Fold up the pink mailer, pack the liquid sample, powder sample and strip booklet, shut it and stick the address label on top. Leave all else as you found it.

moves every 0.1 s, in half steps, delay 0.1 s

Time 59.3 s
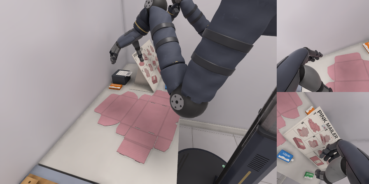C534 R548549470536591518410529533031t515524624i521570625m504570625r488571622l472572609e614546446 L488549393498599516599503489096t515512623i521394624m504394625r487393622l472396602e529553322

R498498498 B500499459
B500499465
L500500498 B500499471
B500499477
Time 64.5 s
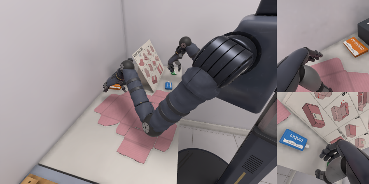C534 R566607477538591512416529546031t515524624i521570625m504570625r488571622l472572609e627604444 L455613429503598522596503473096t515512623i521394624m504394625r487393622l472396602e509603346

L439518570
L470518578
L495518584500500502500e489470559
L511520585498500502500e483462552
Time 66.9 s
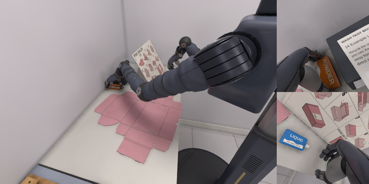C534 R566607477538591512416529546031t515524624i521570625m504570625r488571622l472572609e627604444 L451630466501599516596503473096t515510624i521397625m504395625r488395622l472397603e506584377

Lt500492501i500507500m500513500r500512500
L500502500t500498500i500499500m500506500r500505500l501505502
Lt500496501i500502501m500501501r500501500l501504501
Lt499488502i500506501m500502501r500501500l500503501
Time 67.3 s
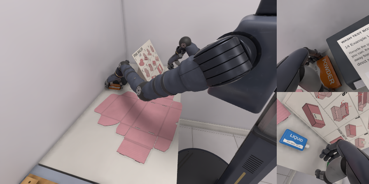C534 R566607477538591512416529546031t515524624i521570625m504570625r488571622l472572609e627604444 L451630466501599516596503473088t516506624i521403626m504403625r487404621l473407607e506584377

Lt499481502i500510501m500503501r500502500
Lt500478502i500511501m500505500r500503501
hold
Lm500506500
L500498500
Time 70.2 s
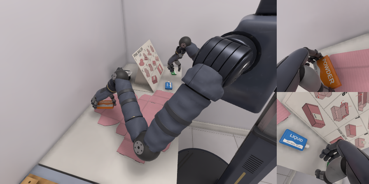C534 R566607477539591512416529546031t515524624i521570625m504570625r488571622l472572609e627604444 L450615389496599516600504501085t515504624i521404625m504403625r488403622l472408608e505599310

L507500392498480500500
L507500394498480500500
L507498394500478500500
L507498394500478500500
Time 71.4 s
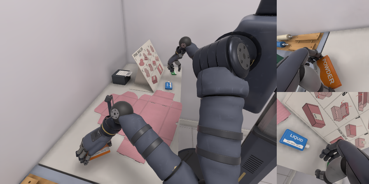C534 R566607477539591512416529546031t515524624i521570625m504570625r488571622l472572609e627604444 L454619323491599513590503543085t515504624i521404625m504403625r488403622l472408608e541592274

L504558478
L503542492
L500522498
hold
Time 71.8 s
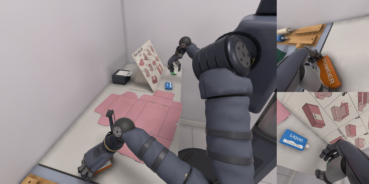C534 R566607477538591512416529546031t515524624i521570625m504570625r488571622l472572609e627604444 L455630318491599512590503543085t515504624i521404625m504403625r488403622l472408608e547593274

hold
Lt500486501i499508501m500504500r500503500
L500498502t500495500i500503500m500501500r500501500
L500492502t500501500i500499500m500499500r500499500l500499500
L500482500t500502500i500498500m500498500r500497500
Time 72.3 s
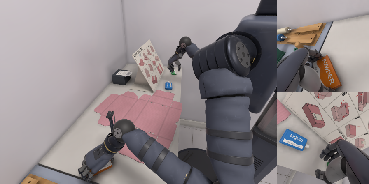C534 R566607477539591512416529546031t515524624i521570625m504570625r488571622l472572609e627604444 L455629318491599512590503543087t515505624i521403625m504403625r488403621l472407608e546594274

L500456502t500503500i500497500m500496500r500496500l500497499e486490489
L503436509500502500500t500503500i500497500m500495500r500495500l500496498e474484485
L509440530498514500500t500505499i500493499m500492500r500494500l501492496
L513458553496526499500r500494500l501492496
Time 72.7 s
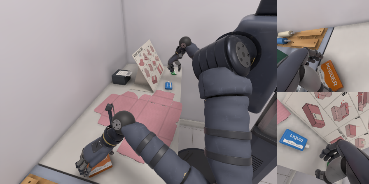C534 R566607477539591512416529546031t515524624i521570625m504570625r488571622l472572609e627604444 L456618321491599512592504540096t515510624i521398625m504397625r487397622l472404607e542591272

L517476566496534499500m500497500
L516488570496536499500l499494497
L518494572496534499500
L518494572496534501500e459490501
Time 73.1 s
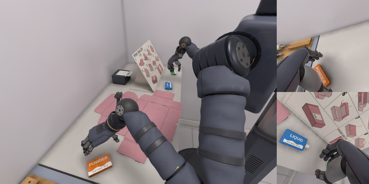C534 R566607477539591512416529546031t515524624i521570625m504570625r488571622l472572609e627604444 L460615336494599510599504515096t515512623i521394624m504394625r487393621l472396602e534589272

L518494570496536499500
L518494570496536499500
L518494570498534500500
L518492572498534500500
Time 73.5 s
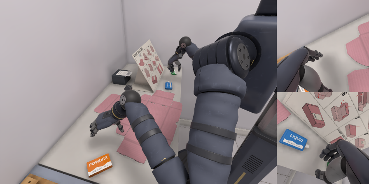C534 R566607477539591512416529546031t515524624i521570625m504570625r488571622l472572609e627604444 L463614351496600508599505489096t515512623i521394624m504394625r487393621l472395602e524587274

L518492572496536499500
L518494570496536499500
L518494570496534499500e442486526
L518492570496534499500
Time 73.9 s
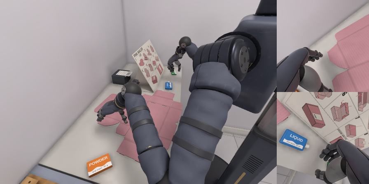C534 R566607477538591512416529546031t515524624i521570625m504570625r488571622l472572609e627604444 L467612367499600505593503463096t515512623i521394624m504394625r487393621l472395602e512585279

L518494570496536499500
L518494572498536500500
L518492572498534500500
L518492572496534499500
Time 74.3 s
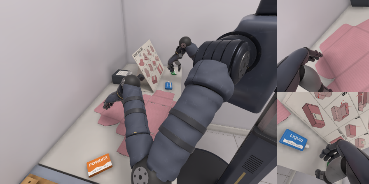C534 R566607477539591512416529546031t515524624i521570625m504570625r488571622l472572609e627604444 L471611382500600502580502440096t515512623i521394624m504394625r487393621l472395602e501584289

L518494572496536499500
L517494566498534500500
L511496541500520500500
L506498513
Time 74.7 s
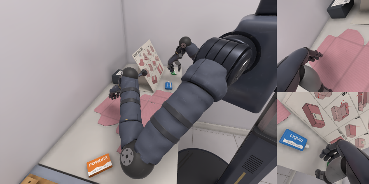C534 R566607477539591512416529546031t515524624i521570625m504570625r488571622l472572609e627604444 L474610395500600499564500423096t515512623i521394624m504394625r487393621l472395602e495586300

L502500500
hold
L500500500500500500500
hold
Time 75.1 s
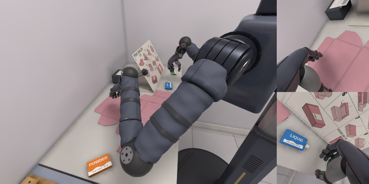C534 R566607477539591512416529546031t515524624i521570625m504570625r488571622l472572609e627604444 L475610395500600500564500423096t515512623i521394624m504394625r487393621l472395602e495586300

B499500501
B495500508
B488500521
R501498496 L501498496 B480499535
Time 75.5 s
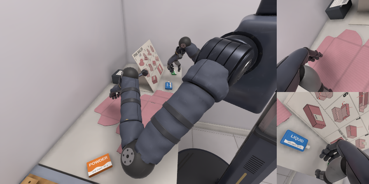C534 R564607475538591513415529543031t515524624i521570625m504570625r488571622l472572609e626604443 L475610391500600499566499425096t515512623i521394624m504394625r487393621l472395602e498586295

R499496494 B472499548
L501498494 B466498558
B461498566
L501498496 B458497571
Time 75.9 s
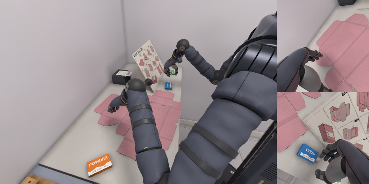C534 R554607455535591520409529528031t515524624i521570625m504570625r488571622l472572609e620604435 L480610357500600500578500437096t515512623i521394624m504394625r487393621l472395602e519586268

B456497574
R500500498 B456497574
R500500500 B458497570
L502500502 B461497566
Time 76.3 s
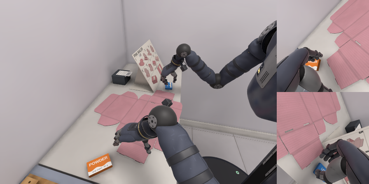C534 R546607428530591527405529507031t515524624i521570625m504570625r488571622l472572609e615604423 L496610316500600500590500456096t515512623i521394624m504394625r487393621l472395602e554586237

B466498557
B472498546
L497500504 B478499535
R499502504 B486499522
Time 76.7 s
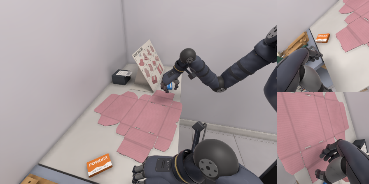C534 R544607409526591531405529493031t515524624i521570625m504570625r488571622l472572609e614604415 L512610291500600500595500470096t515512623i521394624m504394625r487393621l472395602e581586222

L497502504 B494500509
R499502504 L497502506
hold
hold
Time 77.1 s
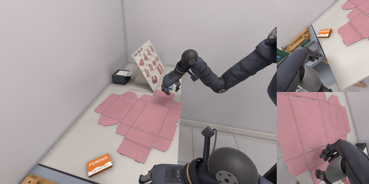C534 R545607408525591532405529492031t515524624i521570625m504570625r488571622l472572609e614604414 L513610290500600500596500471096t515512623i521394624m504394625r487393621l472395602e583586221

hold
B500500500
hold
hold
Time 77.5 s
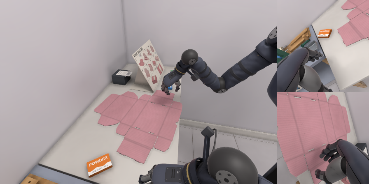C534 R545607408525591532405529492031t515524624i521570625m504570625r488571622l472572609e614604414 L514610290500600500596500471096t515512623i521394624m504394625r487393621l472395602e583586221

hold
hold
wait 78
R475506516 L476504530498514498500t500494501i500502500m500503500r500503500l500502501
R452510532 L453508561497530495500t500484501i500510501m500511500r500511500l500508504
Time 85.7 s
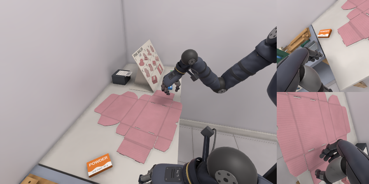C534 R544607408525591532405529492031t515524624i521570625m504570625r488571622l472572609e613603414 L513610290500600500595499470096t515512623i521395624m504394625r487393621l472396602e581587223

R440514542 L442510575495534495500t500484501i500514501m500512500r500512500l500510505
R438514542 L442512573495534495500t500487500i500513500m500512500r500512500l500511505
R442512538 L447510572495536495500t500487500i500512500m500512500r500512500l500513502
R445510537 L447508572495536495500t500486500i500512500m500512500r500512500l500512501
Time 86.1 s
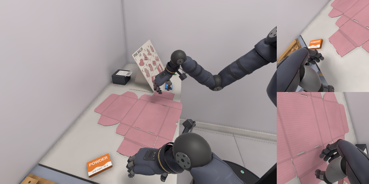C534 R531610417526591531405530492031t515524624i521570625m504570625r488571622l472572609e606599417 L501612306504600495585494447070t515494624i521410625m504408625r488407622l472409609e566588237

R443512536 L445508571497534495500t500485500i500513500m500512500r500512500l500511500
R440514538 L445510571497534495500i500512500m500512500r500512500l500510500
R440514538 L447510572496534497500t500498500i500507500m500512500r500512500l500505500
R442512538 L447508572496534497500t500499500i500505500m500505500r500505500l500504500
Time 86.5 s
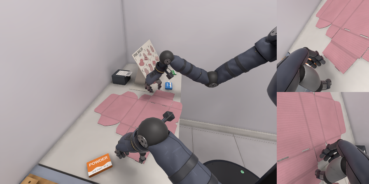C534 R518613425526591531405530492031t515524624i521570625m504570625r488571622l472572609e599593418 L489614321507599490567488427039t515478624i521426625m504424625r488423622l473425609e553584254

R443512536 L447510572495534495500t500498500i500503500m500505500r500504500
R443512536 L447510572495534495500t500494499i500504500m500501500r500502500
R445512537 L447510570496534497500t500499500i500501500m500502500
R447510535 L450508564496530497500t500495499i500504499m500502499
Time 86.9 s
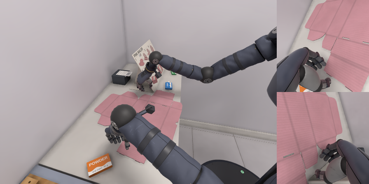C534 R506616433526591531405530492031t515524624i521570625m504570625r488571622l472572609e590585418 L477617336508598484546483413031t515475624i521430625m504429625r488429622l473427609e542575275

R466506522 L468504541498520498500t500501501i500499500m500501500
R486502508 Li500499500
L500502498
L501500496t500501500
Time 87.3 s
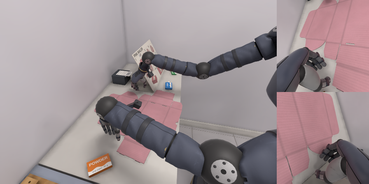C534 R500617437526591531405530492031t515524624i521570625m504570625r488571622l472572609e587581418 L472617344507598482534481408031t515476625i521430625m504430625r488429622l473427609e539569285

L498502498
R500524502 L498524500
R500550502 L500550500
R500554500 L502554500
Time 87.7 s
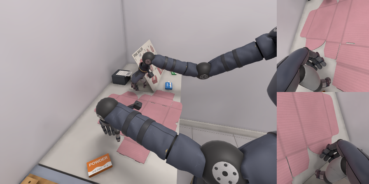C534 R500620437525591532405529492031t515524624i521570625m504570625r488571622l472572609e587582417 L472621343507598482535481408031t515476625i521430625m504430625r488429622l473427609e540570286

R500540498 L502540500
R500528498 L500528500
R500522500 L500520500
R500512500 L500512500
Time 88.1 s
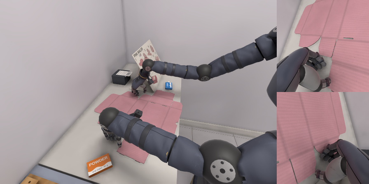C534 R499628437525591532405529492031t515524624i521569625m504570625r488571622l472572609e588584416 L472629343507598483535481408031t515476624i521431625m504430625r488429622l473427609e541572287

hold
L500510498498500500500i500499501
Ri501502501
R504510501i501503501 L503510496i500498501
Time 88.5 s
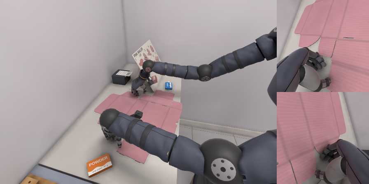C534 R499628437524592532404528492030t515524624i521568624m504570625r488571622l472572609e588584416 L472629344506598483535482408030t515476624i521432625m504431625r488429622l473427609e541572287

R515506497 L512508492i500497501
R526504488i501504501 L525504486
R528502481500498498500i501503501 L533502477i501497501
R521502475500496498500 L532504469498498498500
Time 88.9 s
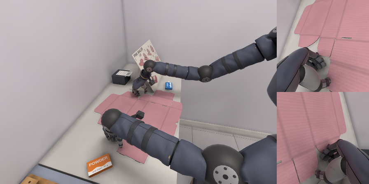C534 R502628435524592532404528491031t515524624i521570625m504570625r488571622l472572609e592588416 L475629342506598483535482408031t515476624i521430626m504430625r488429622l473427609e543576281

R518504469500494498500i501502501e517510509 L531504461498494498500
R517506460498494498500e516510511 L537506454498492498500
R520506457498494498500 L542506447498492500500i500501500
R521504451498492498500 L547506443498494500500
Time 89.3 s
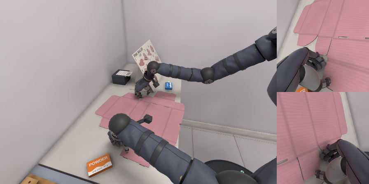C534 R506628429523592533405528488031t515524624i521570626m504570625r488571622l472572609e595590417 L482629334507598483539482410032t515476624i521428626m504430625r488429622l473427609e548583268

R524504447501490496500 L549506442498492498500i500502499
R524506447500492498500 L549506440498492498500
R522506447498492498500 L549506442498492498500i500502499
R522506447498492498500 L549504444498492498500
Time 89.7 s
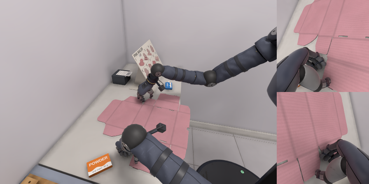C534 R510628418521592534406528482031t515524624i521570626m504570625r488571622l472572609e599595415 L492629322507598484544482412031t515476624i521429625m504430625r488429622l473427609e556587253

R521506451500492498500 L546504447498492498500i500501500
R520504455500492498500i500503500e513510496 L543502451498494498500
R518504458498494498500e508502510 L538502456498494498500
R516506466498496498500e506500509 L531504465498494498500
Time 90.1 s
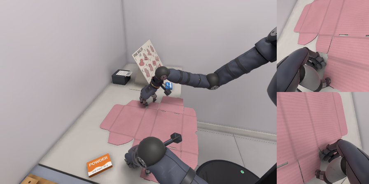C534 R514628408519592536407528477031t515524624i521570626m504570625r488571622l472572609e601597414 L501629311508598484549482415031t515476624i521430625m504430625r488429622l473427609e563588241

R512504480 L520504477
R506504491500498498500 Li500501501
hold
hold
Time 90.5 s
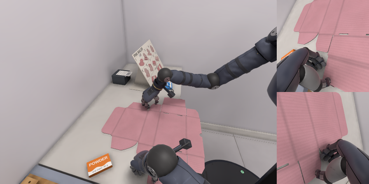C534 R516628405518592536407528475031t515524624i521570625m504570625r488571622l472572609e602597415 L505629308509598484550482416031t515476624i521431626m504430625r488429622l473427609e565588238

R507478495498498500500i501502501 L501478504500506498500t500497500i500504500m500502500r500503500l500502500
R518454489495496503500 L502456511502512498500t500495500i500507500m500505500r500505500l500504500
R536458478488494512500i500499500 L500460522504522499500t500495500i500507499r500505500l500505500
R557480466480492519500i500498499 L502482533506530499500t500495500i500507500m500505500r500505500l500505500
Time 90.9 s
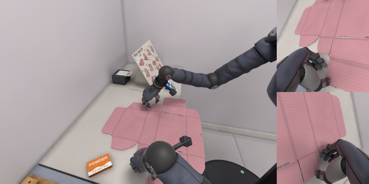C534 R518622403515593534407525472032t515524624i521572626m504570625r488571622l472572609e605598416 L505623309509598485545483412023t515473624i521436626m504434625r488433622l472430609e563586239

R568494459477488524500 L502496537506536499500t500496500i500506500m500505500r500505500l500505500
R569498457477488524500i500499500 L500500536506536499500t500496500i500505500m500505500r500505500l500505500
R567500457478488522500 L502502537509536497500t500496500i500507500m500505500r500505500l500506500
R567500457478488522500 L502502537509536497500t500495500i500506500m500505500r500505500l500506500
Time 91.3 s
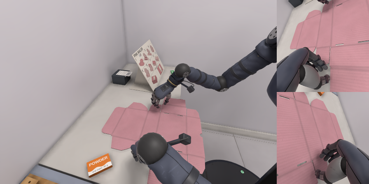C534 R532621393496598518408503462031t515524624i521570625m504570625r488571622l472572609e626606418 L505622317506599488520487403011t515468624i521443626m504440625r488439622l472436609e558586246

R567500457477488524500 L500502536508536499500t500495500i500506500m500505500r500505500l500506500
R567500457477488524500 L500500536508534499500t499495500m500505500r500505500l500506500
R567500457478488522500 L500500536508534499500t499495500m500505500r500505500l500506500
R567500457478488522500 L502502537508536499500t500495500m500505500r500505500
